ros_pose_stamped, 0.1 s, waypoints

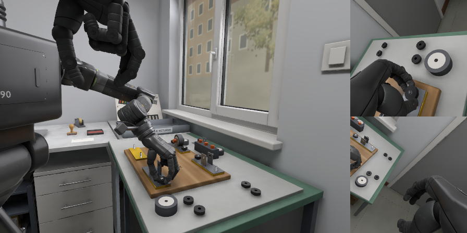R 415 -158 347, 0 0 -100, 82 58 0, 37, tips 15 21 124, 24 72 125, 6 73 125, -10 40 66, -22 39 59. L 419 136 55, -1 0 -100, -100 6 1, 20, tips 15 -29 124, 24 -65 124, 6 -63 123, -10 -40 60, -21 -40 55. Base. Camera 567 -386 335, -20 97 -15, 98 21 2
right_pose: {position: {x: 0.4152, y: -0.1581, z: 0.3473}, orientation: {x: 0.459, y: 0.888, z: 0.000, w: 0.001}}
right_gripper: {position: 0.0368}
right_thumb: {thumb_x: 0.0148, thumb_y: 0.0209, thumb_z: 0.1244}
right_index: {index_x: 0.0235, index_y: 0.0724, index_z: 0.1255}
right_middle: {middle_x: 0.0060, middle_y: 0.0729, middle_z: 0.1249}
right_ring: {ring_x: -0.0096, ring_y: 0.0402, ring_z: 0.0656}
right_little: {little_x: -0.0216, little_y: 0.0393, little_z: 0.0590}
left_pose: {position: {x: 0.4186, y: 0.1358, z: 0.0552}, orientation: {x: 0.686, y: -0.727, z: -0.004, w: 0.000}}
left_gripper: {position: 0.0197}
left_thumb: {thumb_x: 0.0152, thumb_y: -0.0294, thumb_z: 0.1239}
left_index: {index_x: 0.0238, index_y: -0.0650, index_z: 0.1244}
left_middle: {middle_x: 0.0058, middle_y: -0.0633, middle_z: 0.1232}
left_ring: {ring_x: -0.0095, ring_y: -0.0401, ring_z: 0.0603}
left_little: {little_x: -0.0209, little_y: -0.0395, little_z: 0.0548}
base: {forward: 0.0000, left: 0.0000, turn_left: 0.000}

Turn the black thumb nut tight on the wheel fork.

right_pose: {position: {x: 0.4158, y: -0.1580, z: 0.3470}, orientation: {x: 0.462, y: 0.887, z: -0.001, w: -0.001}}
right_gripper: {position: 0.0367}
right_thumb: {thumb_x: 0.0144, thumb_y: 0.0209, thumb_z: 0.1242}
right_index: {index_x: 0.0247, index_y: 0.0714, index_z: 0.1251}
right_middle: {middle_x: 0.0061, middle_y: 0.0722, middle_z: 0.1250}
right_ring: {ring_x: -0.0096, ring_y: 0.0402, ring_z: 0.0657}
right_little: {little_x: -0.0213, little_y: 0.0393, little_z: 0.0587}
left_pose: {position: {x: 0.4199, y: 0.1355, z: 0.0569}, orientation: {x: 0.362, y: -0.932, z: -0.003, w: 0.004}}
left_gripper: {position: 0.0046}
left_thumb: {thumb_x: 0.0190, thumb_y: -0.0627, thumb_z: 0.1096}
left_index: {index_x: 0.0214, index_y: -0.0485, index_z: 0.1186}
left_middle: {middle_x: 0.0055, middle_y: -0.0507, middle_z: 0.1175}
left_ring: {ring_x: -0.0100, ring_y: -0.0415, ring_z: 0.0567}
left_little: {little_x: -0.0210, little_y: -0.0405, little_z: 0.0524}
base: {forward: 0.0002, left: -0.0001, turn_left: -0.001}
